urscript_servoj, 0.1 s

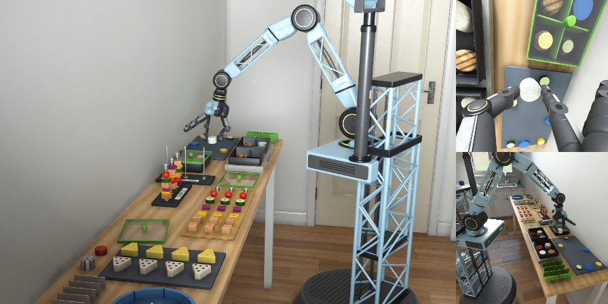R joints -7 27 17 107 -13 37 -3, 696 236 997, 18 6 -98, 80 56 18, 38, tips 0 -35 175, 30 125 157, 0 26 191, -30 124 157. Torso joints 477. Base. Camera -1099 2315 1688, 61 -75 -27, -77 -63 0
servoj([-0.1278, 0.4643, 0.2915, 1.8632, -0.2308, 0.6488, -0.0575])
rq_move(191)
set_thumb([0.000, -0.035, 0.175])
set_index([0.030, 0.125, 0.157])
set_middle([0.000, 0.026, 0.191])
set_ring([-0.030, 0.124, 0.157])
set_torso([0.477])
set_base([0.000, 0.000, 0.0000])

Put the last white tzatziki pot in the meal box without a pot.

servoj([-0.2509, 0.4101, 0.1649, 1.9357, -0.2256, 0.6445, 0.3012])
rq_move(216)
set_thumb([0.000, -0.032, 0.175])
set_index([0.030, 0.126, 0.156])
set_middle([0.000, 0.022, 0.191])
set_ring([-0.030, 0.126, 0.156])
set_base([0.000, 0.000, 0.0001])
